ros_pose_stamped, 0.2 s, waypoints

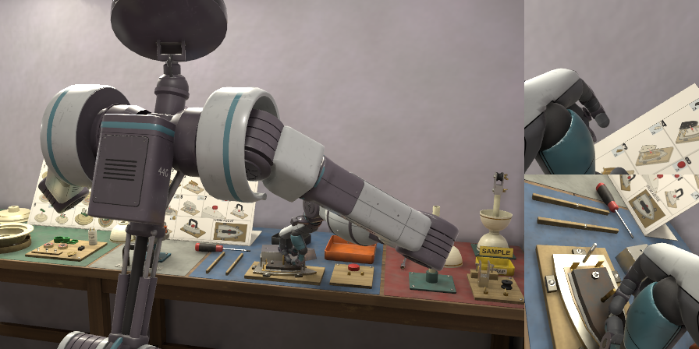R 638 -115 37, 0 -2 -100, 58 81 -2, 0, tips 24 45 133, 27 70 136, 9 54 93. L 845 301 343, 36 5 -93, -93 -10 -36, 39, tips 22 -17 145, 22 -99 147, 9 -54 92. Base. Camera -988 -625 677, 92 35 -20, 35 -93 0
right_pose: {position: {x: 0.6382, y: -0.1148, z: 0.0370}, orientation: {x: 0.306, y: 0.952, z: -0.010, w: 0.005}}
right_gripper: {position: 0.0000}
right_thumb: {thumb_x: 0.0242, thumb_y: 0.0450, thumb_z: 0.1333}
right_index: {index_x: 0.0270, index_y: 0.0702, index_z: 0.1361}
right_middle: {middle_x: 0.0086, middle_y: 0.0541, middle_z: 0.0930}
left_pose: {position: {x: 0.8445, y: 0.3008, z: 0.3433}, orientation: {x: -0.732, y: 0.656, z: -0.121, w: 0.140}}
left_gripper: {position: 0.0388}
left_thumb: {thumb_x: 0.0219, thumb_y: -0.0174, thumb_z: 0.1451}
left_index: {index_x: 0.0219, index_y: -0.0991, index_z: 0.1466}
left_middle: {middle_x: 0.0088, middle_y: -0.0540, middle_z: 0.0925}
base: {forward: 0.0000, left: 0.0000, turn_left: 0.000}

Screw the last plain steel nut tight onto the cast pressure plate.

right_pose: {position: {x: 0.6381, y: -0.1144, z: 0.0363}, orientation: {x: 0.323, y: 0.947, z: -0.006, w: -0.001}}
right_thumb: {thumb_x: 0.0244, thumb_y: 0.0477, thumb_z: 0.1314}
right_index: {index_x: 0.0280, index_y: 0.0669, index_z: 0.1340}
right_middle: {middle_x: 0.0086, middle_y: 0.0541, middle_z: 0.0905}
left_pose: {position: {x: 0.8449, y: 0.3009, z: 0.3428}, orientation: {x: -0.732, y: 0.656, z: -0.121, w: 0.139}}
left_gripper: {position: 0.0393}
left_thumb: {thumb_x: 0.0223, thumb_y: -0.0176, thumb_z: 0.1456}
left_index: {index_x: 0.0215, index_y: -0.0985, index_z: 0.1469}
left_middle: {middle_x: 0.0088, middle_y: -0.0542, middle_z: 0.0924}
base: {forward: -0.0001, left: -0.0001, turn_left: 0.000}
